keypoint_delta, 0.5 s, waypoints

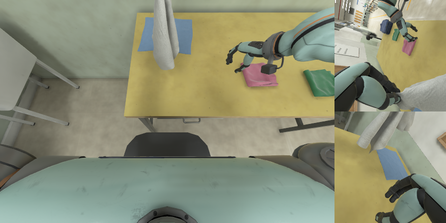R 246 341 295, -1 100 1, -49 -2 87, 31, tips 13 17 104, 18 61 105, 4 61 105. L -4 148 425, 2 91 41, -100 1 2, 0, tips 12 -31 105, 18 -39 105, 3 -37 104. Base. Head 0 63. Camera 1324, 0 95 32, 100 0 0

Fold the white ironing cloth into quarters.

R500500500498500504502500496t500500500i500500500m500500500 L500500500t505466481i495523486m501509495 B500500500 E500499
